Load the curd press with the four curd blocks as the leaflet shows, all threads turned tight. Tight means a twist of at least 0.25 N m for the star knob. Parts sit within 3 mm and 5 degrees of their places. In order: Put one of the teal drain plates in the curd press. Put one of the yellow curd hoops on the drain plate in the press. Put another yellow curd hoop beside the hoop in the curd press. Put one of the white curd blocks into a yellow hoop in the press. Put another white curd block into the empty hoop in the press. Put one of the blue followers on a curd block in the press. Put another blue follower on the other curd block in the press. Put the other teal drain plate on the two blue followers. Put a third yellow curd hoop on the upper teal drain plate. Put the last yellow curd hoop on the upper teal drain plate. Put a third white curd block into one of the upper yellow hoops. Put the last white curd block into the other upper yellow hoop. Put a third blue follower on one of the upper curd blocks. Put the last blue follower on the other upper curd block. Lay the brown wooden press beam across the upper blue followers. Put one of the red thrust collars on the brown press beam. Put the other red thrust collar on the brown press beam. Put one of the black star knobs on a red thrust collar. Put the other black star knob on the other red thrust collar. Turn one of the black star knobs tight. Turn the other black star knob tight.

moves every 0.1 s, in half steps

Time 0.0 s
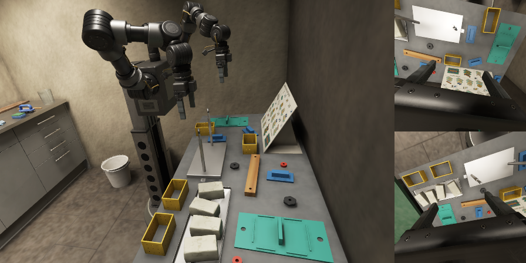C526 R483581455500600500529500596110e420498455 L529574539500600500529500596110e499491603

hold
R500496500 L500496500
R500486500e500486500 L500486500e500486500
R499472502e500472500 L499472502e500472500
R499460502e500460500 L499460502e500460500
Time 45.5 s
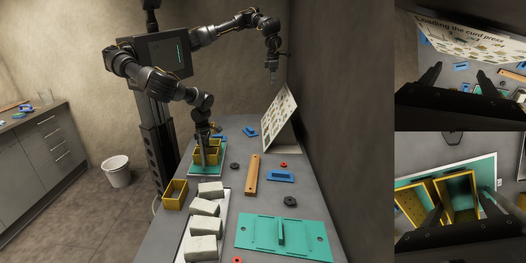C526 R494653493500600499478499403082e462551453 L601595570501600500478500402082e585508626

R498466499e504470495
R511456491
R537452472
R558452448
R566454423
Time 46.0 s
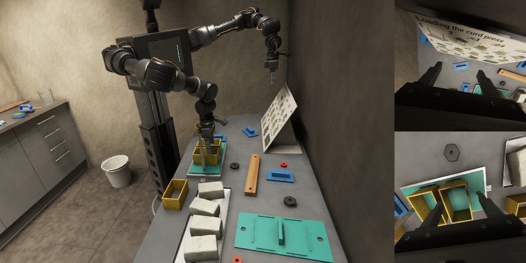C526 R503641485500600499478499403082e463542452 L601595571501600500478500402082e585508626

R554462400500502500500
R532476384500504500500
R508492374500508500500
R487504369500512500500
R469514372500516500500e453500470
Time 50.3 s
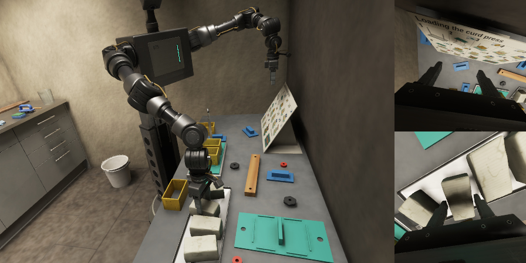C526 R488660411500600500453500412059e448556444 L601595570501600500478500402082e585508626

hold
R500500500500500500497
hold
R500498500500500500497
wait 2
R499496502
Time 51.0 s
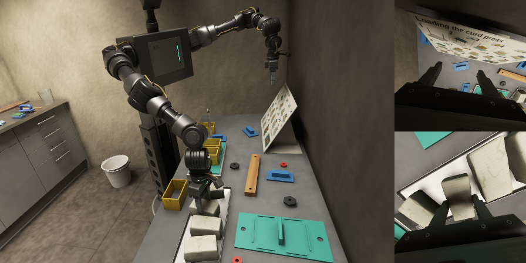C526 R488660411500600500453500412055e448556444 L601595570501600500478500402082e585508626

R499492502
R500478500
R501460503
R509442516500498500500
R524432542500496500500
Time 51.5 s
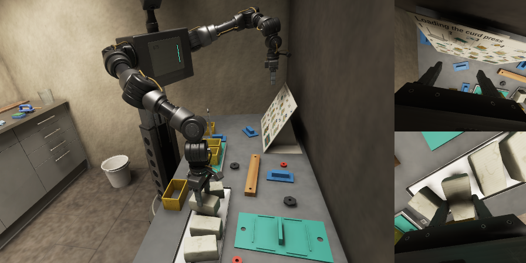C526 R489652413500600500454500411055e445549441 L601595570501600500478500402082e585508626

R540430568500494500500
R551430589500492500500
R557438601500490500500
R560448611501488498500
R556462618500488500500
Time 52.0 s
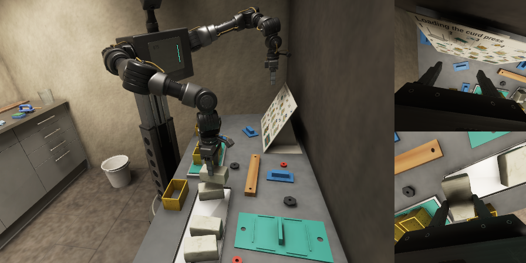C526 R502637438500600499461499408055e448538441 L601595570501600500478500402082e585508626

R552474623500488500500
R546482627502488501500e556490534
R539490631502488501500
R521490632500490500500
R499488630500490500500
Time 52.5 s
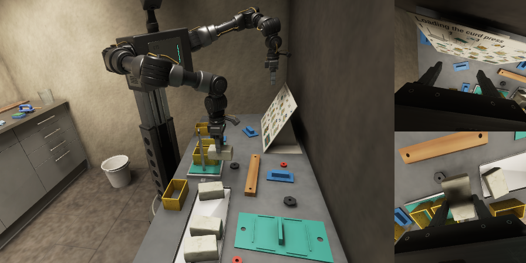C526 R511633471500600499471499404055e461536449 L601595570501600500478500402082e585508626

R471488619502490501500
R442496599502490501500
R427504573
R430510551500496500500
R448510529500496500500e490508492
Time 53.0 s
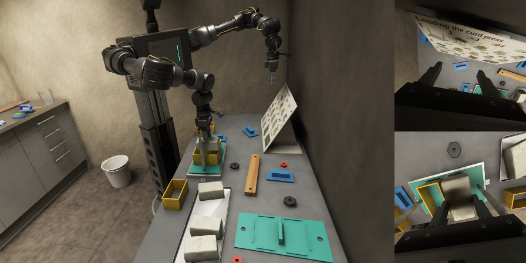C526 R497634492500600499477499403055e462539450 L601595570501600500478500402082e585508626

R470506515e495502496
R487502506e495502496
R495500503502500501500e498500499
hold
hold
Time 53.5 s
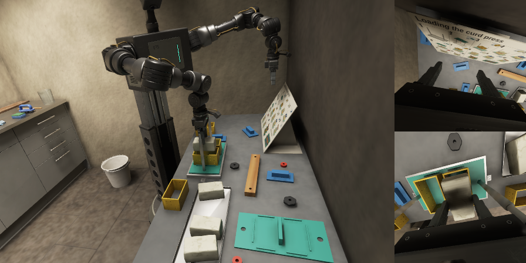C526 R494635493500600500478500403055e461539449 L601595570501600500478500402082e585508626

hold
hold
R500502500
R500510500
R500524500
R500536500
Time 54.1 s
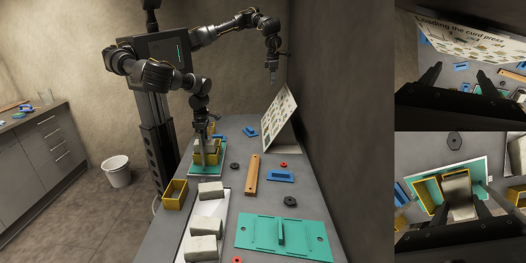C526 R494638493500600500478500403055e461541450 L601595570501600500478500402082e585508626

R497542501
R500544500
R499536502
R500526500
R500514500
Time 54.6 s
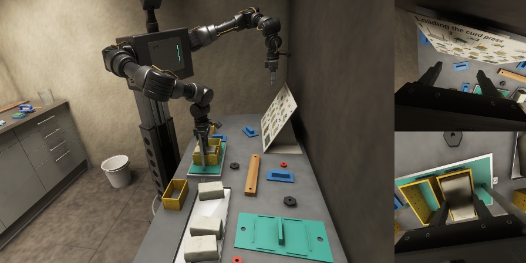C526 R494648493500600500478500403055e461549451 L601595570501600500478500402082e585508626

R500508500
hold
hold
hold
R499500502500500500504
hold
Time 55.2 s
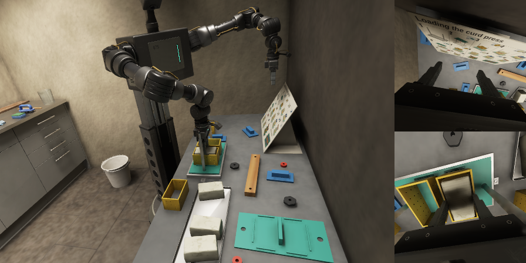C526 R494649493500600500478500402059e460550451 L601595570501600500478500402082e585508626

hold
hold
R498496499
R498492499
R508486494
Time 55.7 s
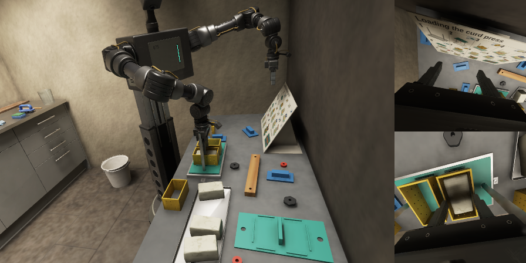C526 R494648493500600500478500403059e460550451 L601595570501600500478500402082e585508626

R526478485
R547476467500498500500
R565480446500496500500
R563488418500490500500
R546492389500484500500
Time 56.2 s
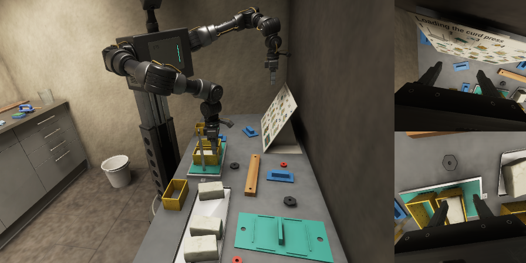C526 R507643479500600500483500401059e462545452 L601595571501600500478500402082e585508626

R518500369500480500500
R490510366500478500500e465482472
R470520370498480499500
R462528380499482497500
R460534400500488500500
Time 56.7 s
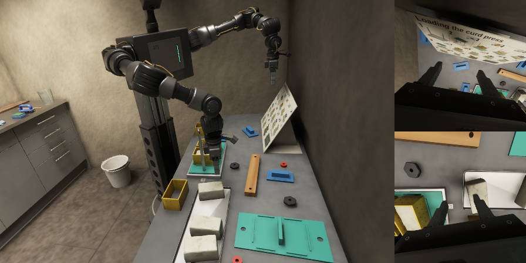C526 R503648446500600500500500400059e454542445 L601595570501600500478500402082e585508626

R465532423500494500500
R473522449
R482512471
R492506487
hold
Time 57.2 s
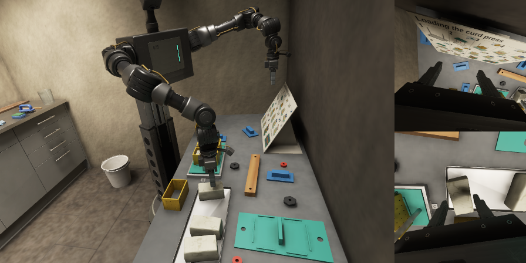C526 R498652436500600500501500400059e449545443 L601595570501600500478500402082e585508626

R500500500
hold
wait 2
R498500499500500500513
hold
hold
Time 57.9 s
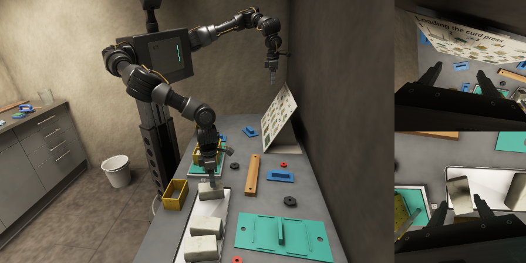C526 R498652436500600500501500400069e449545443 L601595570501600500478500402082e585508626

hold
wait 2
R497500501
R496504501
R491514501
R487524500
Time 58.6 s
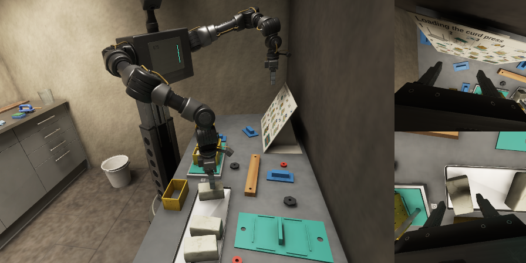C526 R497653436500600500501500400072e449546442 L601595570501600500478500402082e585508626

R487530500
R494530500
R497526501
R502516501
hold
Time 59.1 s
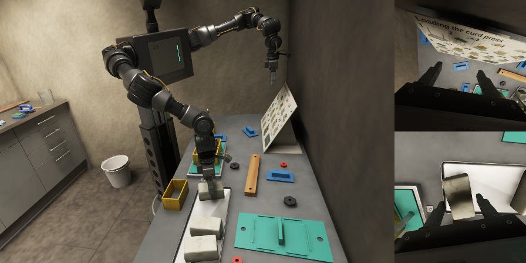C526 R496660436500600500501500400072e449551444 L601595570501600500478500402082e585508626

R500502500
hold
hold
R500500500500502500497
R500500500500502500496
hold
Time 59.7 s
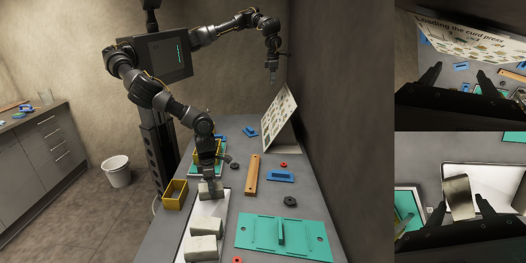C526 R496660436500600500501500400068e449551444 L601595570501600500478500402082e585508626

R500498500498500499497
hold
R500500500500500500497
hold
R499500502500500500497
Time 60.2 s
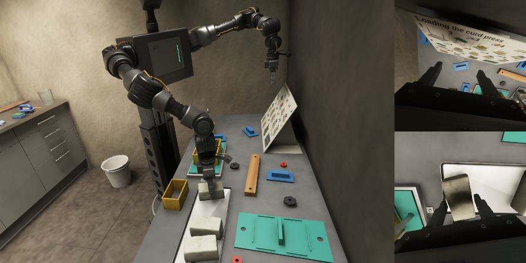C526 R496660436500600500501500400060e449551444 L601595570501600500478500402082e585508626

hold
R500500500500500500497
hold
R498500499500500500497
hold
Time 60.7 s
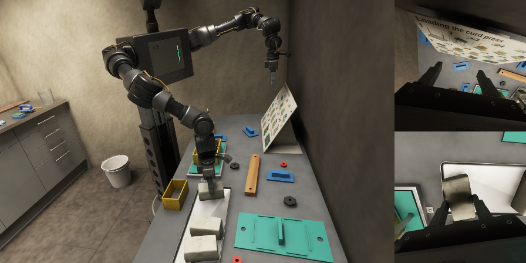C526 R496660436500600500501500400056e449551444 L601595570501600500478500402082e585508626

hold
R500496500
R500492500
R500482500
R500468500
R509454511
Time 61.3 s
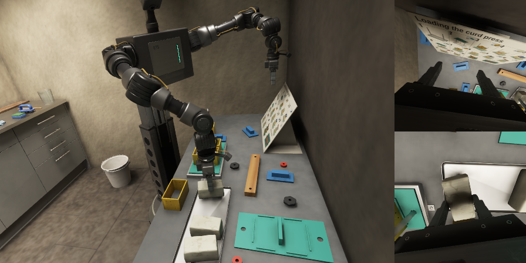C526 R496656436500600500500500400055e448549442 L601595570501600500478500402082e585508626

R523442533500502500500
R536436556500504500500
R546434572500506500500
R550436584500508500500
R549438594500510500500
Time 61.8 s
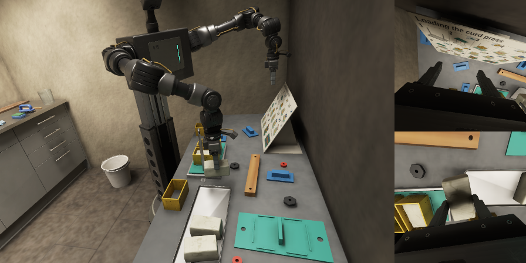C526 R506640453500600499495499400055e453540444 L601595570501600500478500402082e585508626

R542446607502510501500e547468530
R532458614502510501500
R519470620500510500500
R501486623500512500500
R480496624500510500500
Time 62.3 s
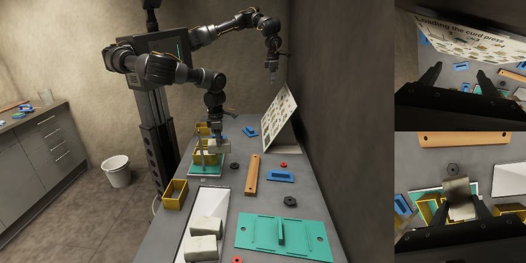C526 R511633483500600499485499401055e465536452 L601595571501600500478500402082e585508626

R459502617500510500500
R453504611502510501500
R456506601502508501500e535504535
R466504590500506500500e541490541
R475502570500504500500e535494539
